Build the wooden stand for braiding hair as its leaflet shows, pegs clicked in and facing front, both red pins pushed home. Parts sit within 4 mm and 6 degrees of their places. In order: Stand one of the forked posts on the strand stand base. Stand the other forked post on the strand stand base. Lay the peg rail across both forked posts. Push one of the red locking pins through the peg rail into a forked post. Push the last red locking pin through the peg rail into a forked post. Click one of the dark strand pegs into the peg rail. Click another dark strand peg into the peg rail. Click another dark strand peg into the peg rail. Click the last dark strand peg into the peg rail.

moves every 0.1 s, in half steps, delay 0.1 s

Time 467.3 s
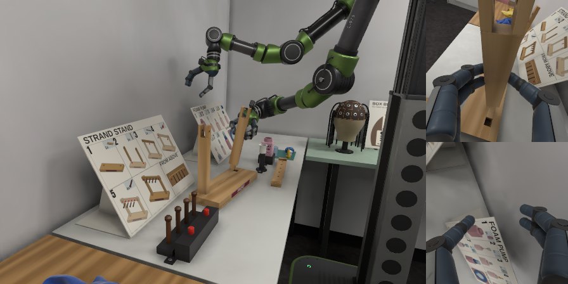C514 R479516567443582505431449551071t500456645i512543647m488543647e584474568 L527555518463541417407486535030t500523645i512476647m488476647e601500487

L492504556487530480500
L496504530
L499500512497508495500
L501500502
hold
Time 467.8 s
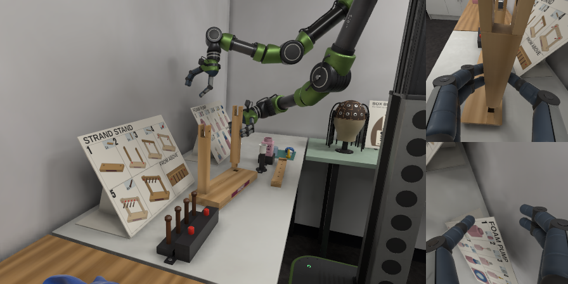C514 R479516567443582505431449551071t500456645i512543647m488543647e584474568 L525556528453539421414500551030t500523645i512476647m488476647e600498492

hold
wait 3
L501500496
hold
hold
L502498499
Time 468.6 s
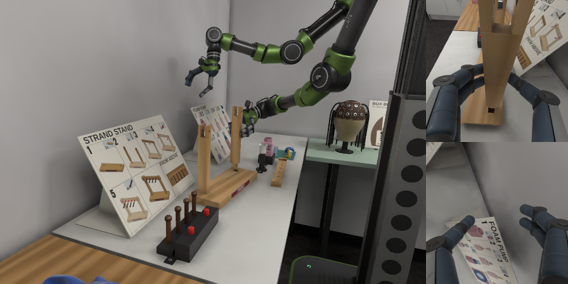C514 R479516567443582505431449551071t500456645i512543647m488543647e584474568 L525556528453539421414500551030t500523645i512476647m488476647e600498491

hold
Lt500477491i500523491
hold
L502500499
L504502501
L505504504500498500500
L505506504
L507508506
L507510506498498499500
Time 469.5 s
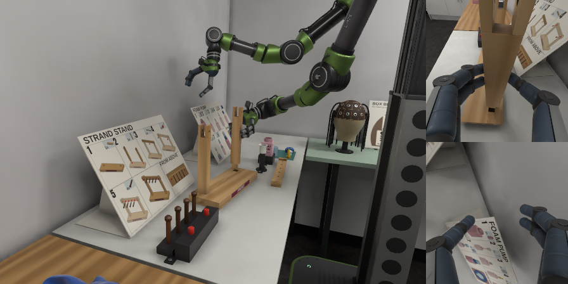C514 R479516567443582505431449551071t500456645i512543647m488543647e584474568 L526557528454539420413500550030t500523645i512476646m488476647e599498493

L507510506498496499500
L505510505
L505510504
L503510503
L504512499
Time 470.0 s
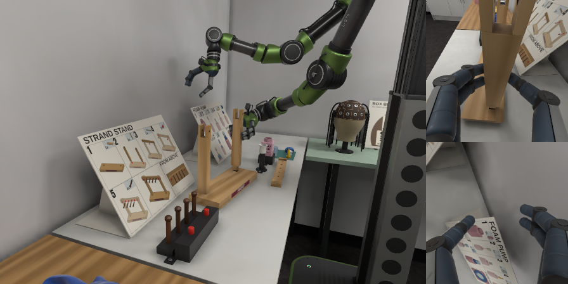C514 R479516567443582505431449551071t500456645i512543647m488543647e584474568 L527560530455538419413501549030t500523645i512476646m488476647e598496497

L502512499
L502512499
L501512498
L501512498
L501512498
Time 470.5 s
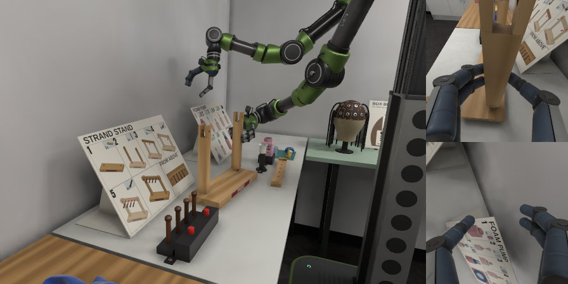C514 R479516567443582505431449551071t500456645i512543647m488543647e584474568 L527563530455539419413501549030t500523645i512476646m488476647e597495499

L502512499
L502512499
L502508501m500522491
L502506499
hold
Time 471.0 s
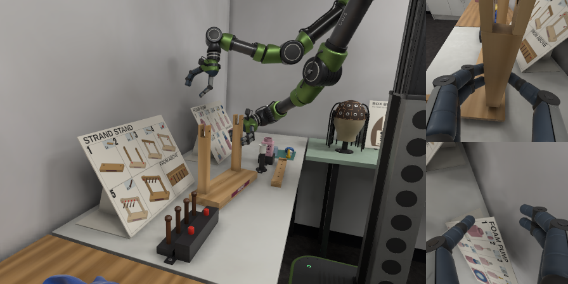C514 R479516567443582505431449551071t500456645i512543647m488543647e584474568 L527565530455539419413501549030t500523645i512476646m488476646e596494502

hold
hold
Rt500504500i500496500m500496500 L501502498501500498500t500482494i500517494m500517494
Rt500505500i500495500m500495500 L501502498499500498500t500494499i500506499m500506499
Rt500505500i500495500m500495500 Lt500501500i500499500m500499500
Rt500504500 L502502499500500500500t500502500i500498500m500498500
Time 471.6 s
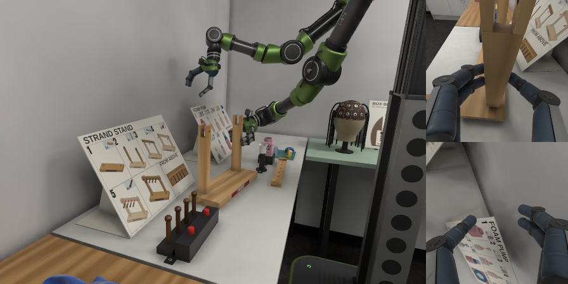C514 R479516567443582505431449551064t500459645i512540647m488540647e584474568 L527566530456538419413501549031t500524645i512476647m488476646e596493502

Rt500511498i500492499m500492499 L502500499t500503500i500497500m500497500
Rt500504500i500497500m500497500 L502498501t500503500i500496500m500496500
Rt500498500i500501500m500501500 L507494506t500506500i500495500m500495500
L512488516m500497500
Ri500502500m500502500 L514480531502500501500t500503500i500498500m500498500
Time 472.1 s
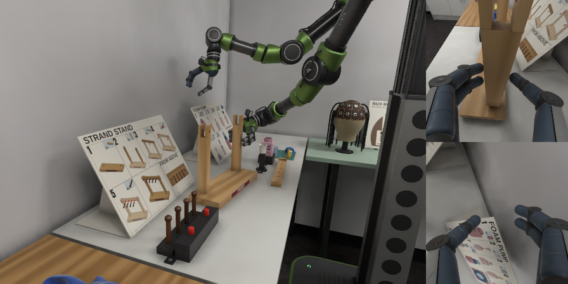C514 R479516567443582505431449551055t500464645i512536646m488536646e584474568 L527566530456539419413501549042t500530645i512470647m488470647e596493503

L512474545504500501500
L495464561510500503500
L474458570514500502500
L438450565522500504500
L409450551527500508500
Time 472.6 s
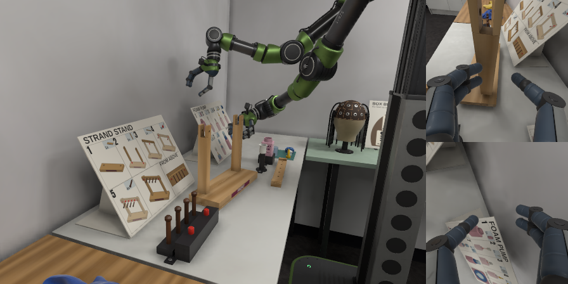C514 R479516567443582505431449551059t500462645i512537646m488537646e584474568 L526560542455543422413497549045t500532645i512469647m488469647e594489509

L386454520528498510500
L376460483525494513500
L379470443520490516500
L388476410516488517500
L404480383512484518500
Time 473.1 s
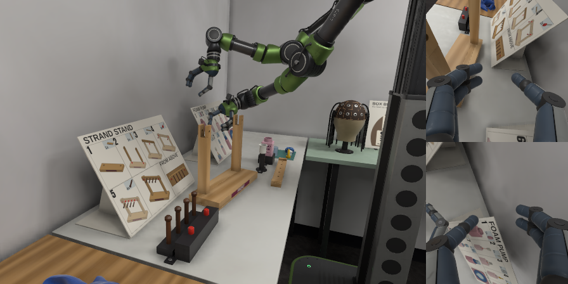C514 R479516567443582505431449551059t500462645i512537646m488537646e584474568 L502552542454552428412482543045t500532645i512469647m488469647e585486510

L417476366509480519500
L428470357507474519500
L435462355508470517500
L439450358508466515500
L440442358508464515500
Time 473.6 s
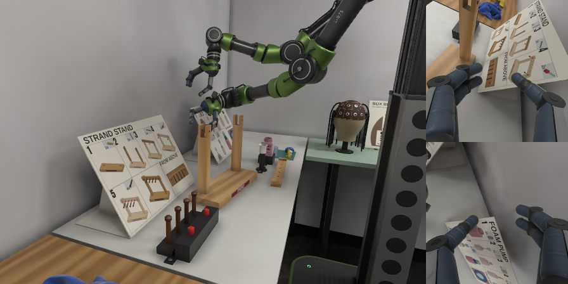C514 R479516567443582505431449551059t500462645i512537646m488537646e585474568 L485546514461552424409469526045t500532645i512469647m488469647e581492495

L442434361509462513500
R504500499 L446428362509458513500
R514508494 L448426362509456511500
R529518487499500498500 L453426360512454510500
R553534475499498496500 L458430355512454508500
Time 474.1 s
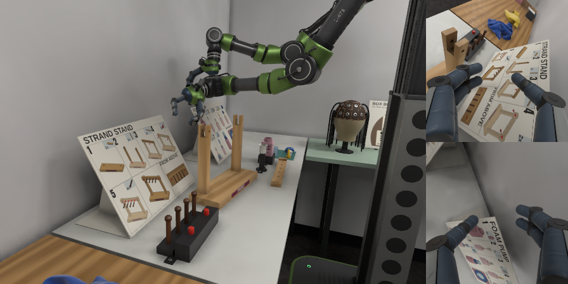C514 R481517566444582505431450552059t500462645i512537646m488537646e586476568 L472532482482556419409459493045t500532645i512469647m488469647e573492485

R574550467498496493500 L465434353512452508500
R600568456498496493500 L472438351512452508500
R619578448498496491500 L478440350512454508500
R630584443498494491500 L483446362510458507500
R637584443497494489500 L489454378511464505500
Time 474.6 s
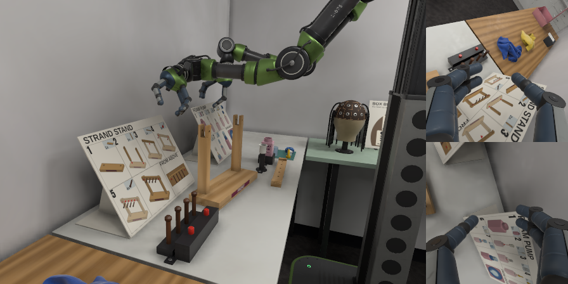C514 R498529558447585503427453550059t500462645i512537646m488537646e598486565 L466520454503563422418457462045t500532645i512469647m488469647e563488479

R639584444495494488500 L493466409507472504500
R641582444495494488500 L497476437505480504500
R639582444496494486500 L499486466
R639582444497492482500 L502492486
R635584443498490479500
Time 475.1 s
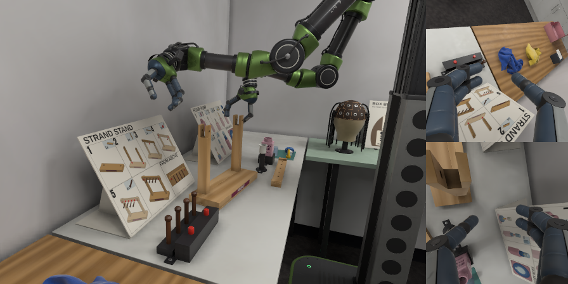C514 R529548545456590498421462548059t500462645i512537646m488537646e626500562 L465515438515567427427458447045t500532645i512469647m488469647e555484472

R630588439499488475500
R622594435500488471500
R616600435501486467500
R613606445504484464500
R610610458507484460500
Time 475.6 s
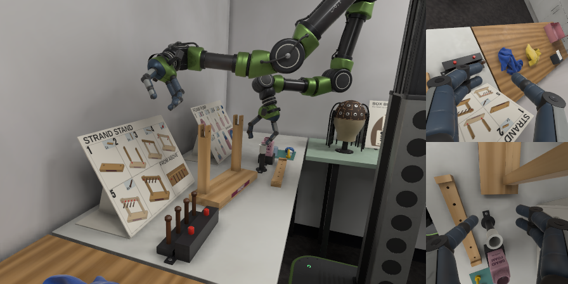C514 R555569532476597496411479540059t500462645i512537646m488537646e637503561 L465515438515566427427458447045t500532645i512469647m488469647e555483472

R602604477508486463500
R590592492507490467500
R572570504505494474500
R552548507503496482500
R529526506503498490500
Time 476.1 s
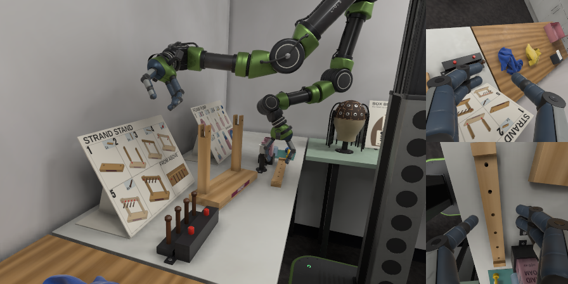C514 R571586529497600499406497533059t500462645i512537646m488537646e636502559 L465515438514566427427458447045t500532645i512469647m488469647e555483472

hold
hold
hold
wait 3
L505496504
hold
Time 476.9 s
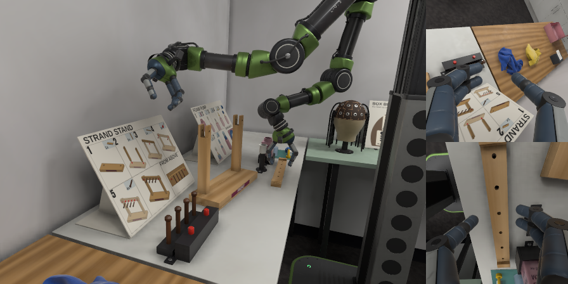C514 R574588530500600500405500532059t500462645i512537646m488537646e635502559 L465515438514566427427458447045t500532645i512469647m488469647e555484472

hold
hold
hold
R502508501t500503500i500498500m500498500
R501518502t500511498i500492499m500492499
R501534502t500504500i500497500m500497500
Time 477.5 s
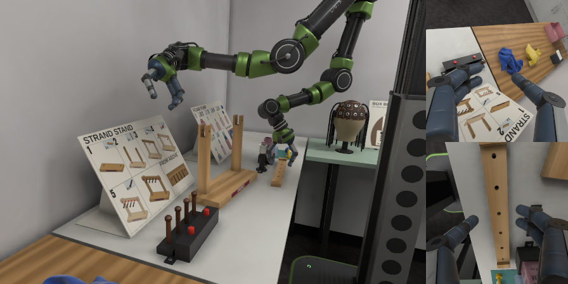C514 R574590530500600500405500532053t500465645i512535646m488535646e635502559 L465515438514566427427458447045t500532645i512469647m488469647e555484473

R499546504498500499500t500513498i500490499m500490499
R499552504t500496501i500501500m500501500
R499548502i500502501m500502501
R499536502
R502524501
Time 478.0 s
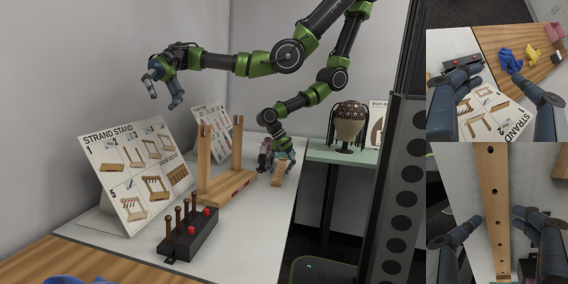C514 R573599530500600500405500532049t500466645i512533646m488533646e630501558 L465515438514566427427458447045t500532645i512469647m488469647e555484473

Ri500501500m500501500 L504496501
R504504501
hold
hold
Rt500505500i500495500m500495500
hold
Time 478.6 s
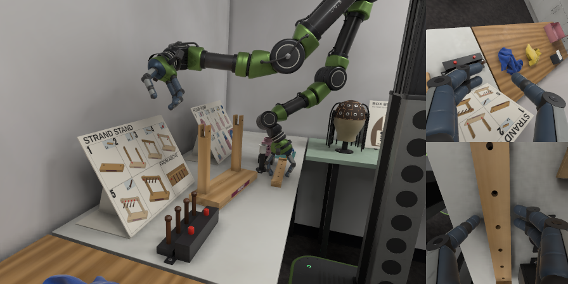C514 R573601530500600500405500532052t500465645i512534647m488534647e628500557 L465515438514566427427458447045t500532645i512469647m488469647e555484473

Ri500495500m500495500
Rt500505500i500494500m500494500
Rt500505500i500494500m500494500
Ri500494500m500494500
Rt500501500i500499500m500499500
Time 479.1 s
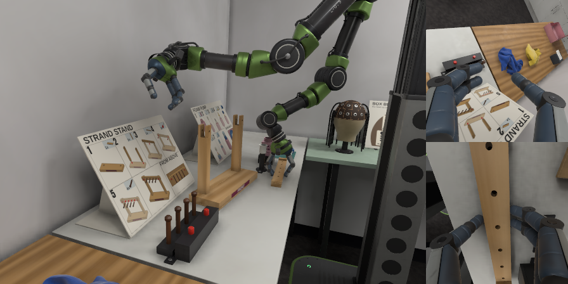C514 R573601530500600500405500532038t500472645i512527647m488527647e628500557 L465515438514566427427458447045t500532645i512469647m488469647e555484473

Rt500510498i500492498m500492498
Rt500520493i500485495m500485495
Rt500526490i500480493m500480493
Rm500480493
Ri500479493m500479493
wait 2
R502492501
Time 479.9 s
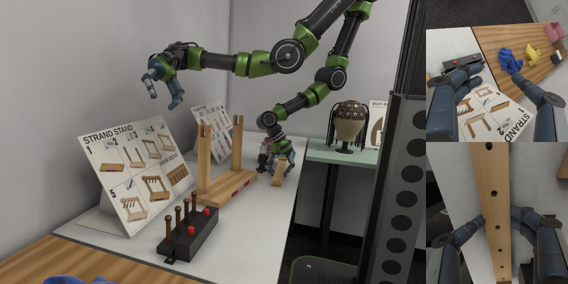C514 R573601530500600500405500532034t500474645i512525647m488525647e628500557 L465515438514566427427458447045t500532645i512469647m488469647e555484473

R502486501
R502472501
R502460501
R502448501
R504444501
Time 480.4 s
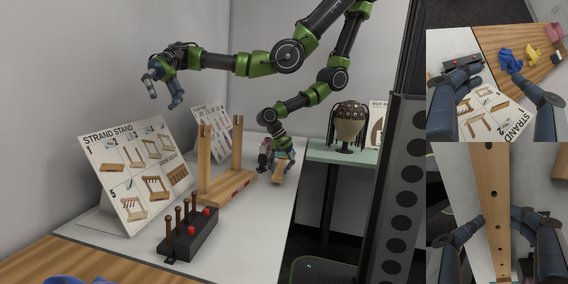C514 R573595530500600499405500532034t500474645i512525647m488525647e631501558 L465515438515566427427458447045t500532645i512469647m488469647e555484473

R504452501
R502464501
R502480501
hold
hold
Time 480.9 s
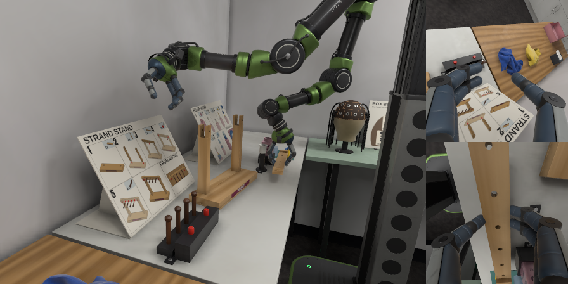C514 R573589530500600500405500532034t500474645i512525647m488525647e634502559 L465515438514566427427458447045t500532645i512469647m488469647e555484473

hold
hold
B497506500
B493515500
B488526500
B484537500
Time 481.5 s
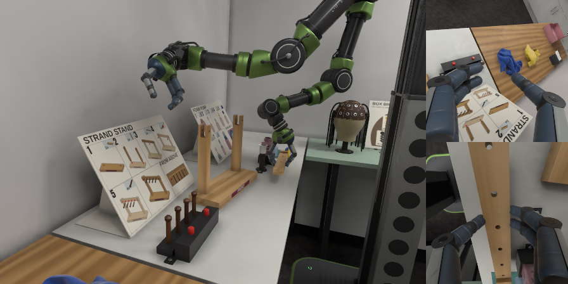C514 R574589525500600499405500532034t500474645i512525647m488525647e635502553 L466514433514566426427457447045t500532645i512469647m488469647e556484466

B479546501
B476551501
B475555501
B474557500
B474556500
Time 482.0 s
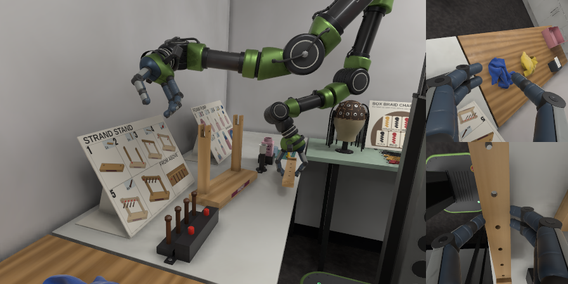C514 R575588492500600500405500532034t500474645i512525647m488525647e637502522 L468515400515567427427458447045t500532645i512469647m488469647e558484435

B476553501
B478549501
B481542500
B485534500
B489524501
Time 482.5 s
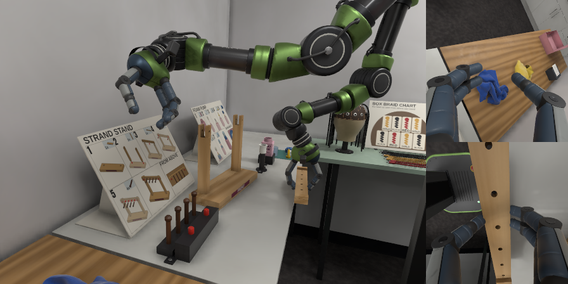C514 R577588465500600500405500532034t500474645i512525647m488525647e638502494 L469515372515567427427458447045t500532645i512469647m488469647e559484408

B494512501
hold
hold
hold
hold
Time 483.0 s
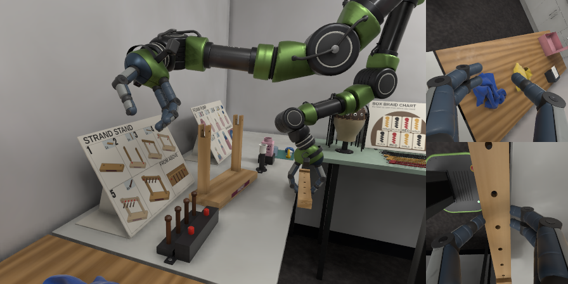C514 R577589463500600499405500532034t500474645i512525647m488525647e638502491 L469514370515566426427457447045t500532645i512469647m488469647e560483404

hold
hold
hold
hold
hold
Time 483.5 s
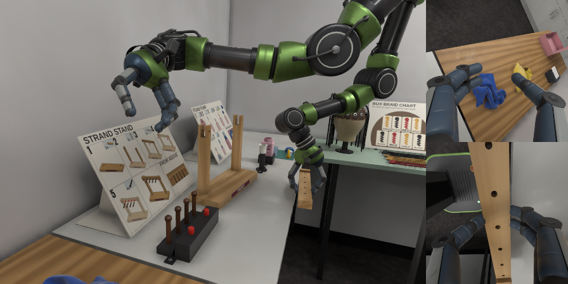C514 R577588461500600500405500532034t500474645i512525647m488525647e638502491 L470515368515567427427458447045t500532645i512469647m488469647e560484404

R491490508503500505500
R478478510507502512500
R454458516516504525500
R433438523523504538500
R413418529529506552500 L504498499
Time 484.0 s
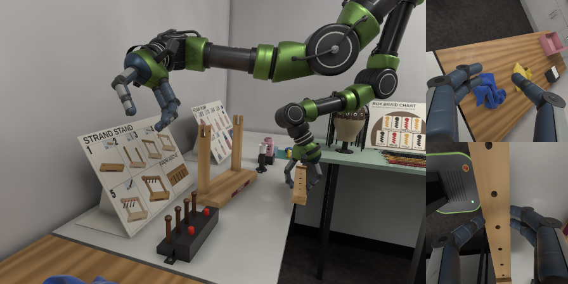C514 R570583464488599506406487533034t500474645i512525647m488525647e640503491 L469515369515566427427458447045t500532645i512469647m488469647e560484404

R399402534533508561500
R391388533535510568500
R391382533536510571500
R395378534536510571500
R396374535536508571500
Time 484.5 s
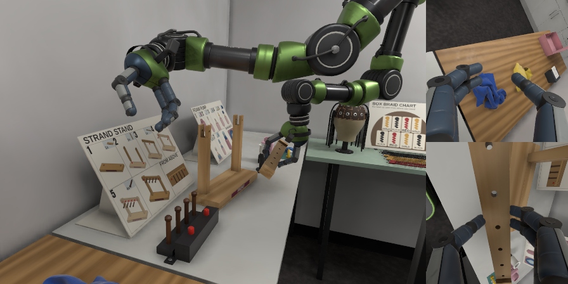C514 R547561472447579530426440529034t500474645i512525647m488525647e644503492 L470515369515566427427458447045t500532645i512469647m488469647e560484404

R398374538534508572500
R397376539534508572500
R393386547533508574500
R390398552532506571500
R391422554527502566500
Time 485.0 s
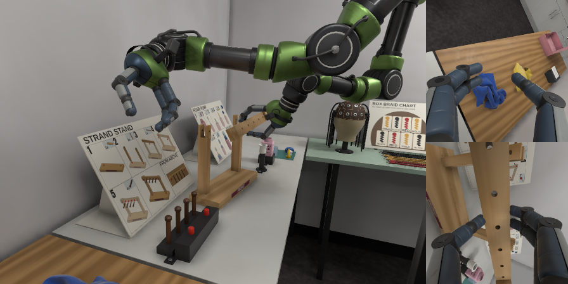C514 R524536481420535549467406514034t500474645i512525647m488525647e642503490 L470515369515566427427458447045t500532645i512469647m488469647e560484404

R400446553523500557500
R421470544517500542500
R445488534513498529500
R469498520
hold
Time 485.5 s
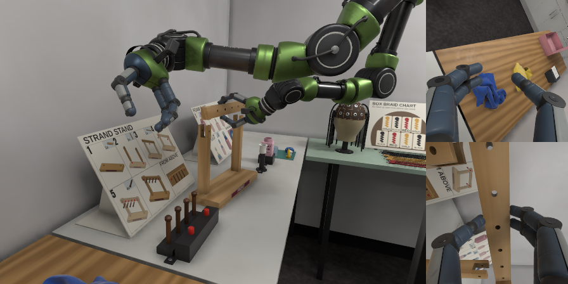C514 R508528489414506551495400503034t500474645i512525647m488525647e637502490 L469515369515566427427458447045t500532645i512469647m488469647e560484404

R499500504501500502500
hold
hold
hold
R502500501503500505500
R504502501506500510500
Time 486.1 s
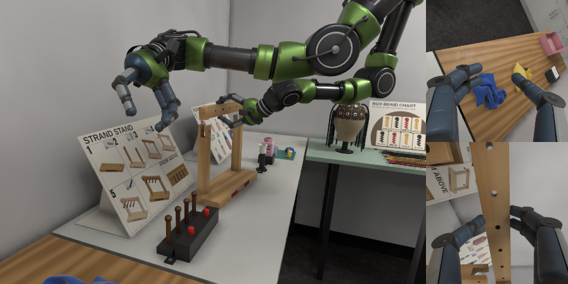C514 R507528490414504551497400502034t500474645i512525647m488525647e636502489 L470515369515566427427458447045t500532645i512469647m488469647e560484404

R504506501511500520500i500478492m500478492
R506510502516500532500
R506514502520500539500
R506516502521500541500
R504516499521500537500
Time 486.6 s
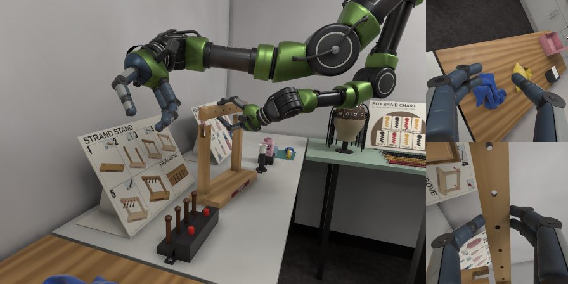C514 R507530490415486551513401494034t500474645i512525646m488525646e636502489 L470515369515566427427458447045t500532645i512469647m488469647e560484404

R505514497515500529500
R505514497509498519500
R503512497
R503508497
R501504496
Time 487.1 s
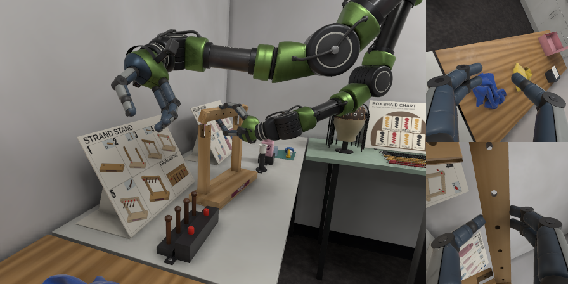C514 R507533490420465548532406484034t500474645i512525646m488525646e632500487 L469515369515566427427458447045t500532645i512469647m488469647e560484404

R499502496
R497504495502500499500
R499504498
R501504498505500497500
R504504501503500497500
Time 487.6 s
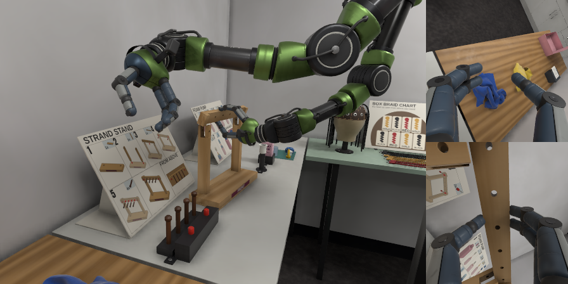C514 R506534488420464548532407483034t500474645i512525646m488525646e630500486 L470515369515566427427458447045t500532645i512469647m488469647e560484404

R508502500
R512500503498502493500
R510498503495502488500
R505498504489500480500
R501498502484500475500
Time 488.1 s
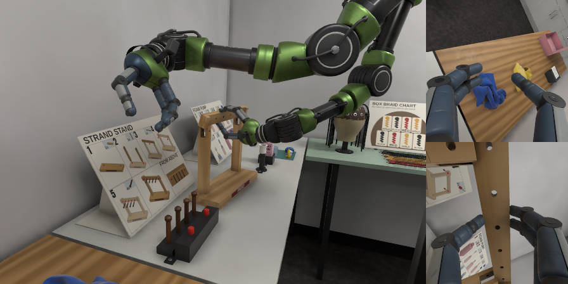C514 R507535489418469549527405484034t500474645i512525646m488525646e632501487 L470515369515566427427458447045t500532645i512469647m488469647e560484404

R501500504483500470500
R499500504482500470500
R497504503485500473500
R498508501488500478500
R498508501492498485500
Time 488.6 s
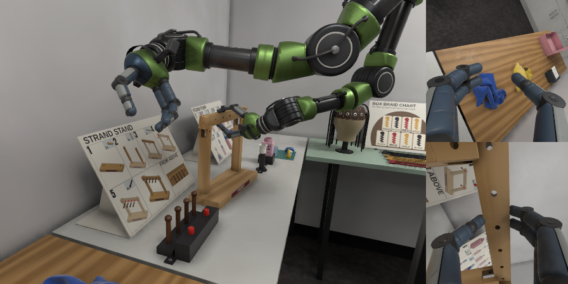C514 R507536489414492551507400495034t500474645i512525646m488525646e635501489 L470515369515566427427458447045t500532645i512469647m488469647e560484404

R499510502494500490500
R501510502
R501512502499500498500
R501512502
R501512502
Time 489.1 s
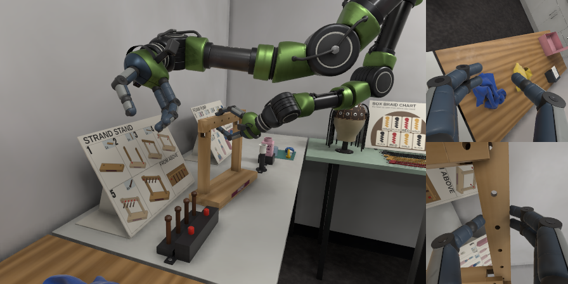C514 R506539489414498551501400499034t500474645i512525646m488525646e634501488 L470515369515566427427458447045t500532645i512469647m488469647e560484404

R502512501
R504512501
R504512501
R504512501
R502510501
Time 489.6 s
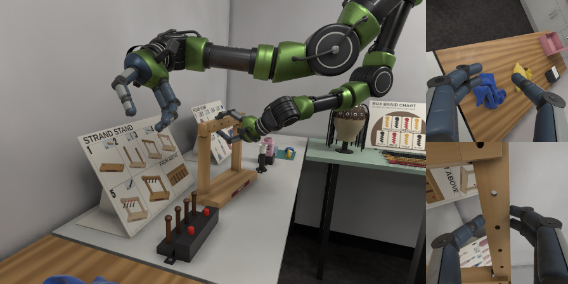C514 R506542489414499551501400499034t500474645i512525646m488525646e633501488 L470515369515566427427458447045t500532645i512469647m488469647e560484404

R502508501
R502506501
hold
hold
hold
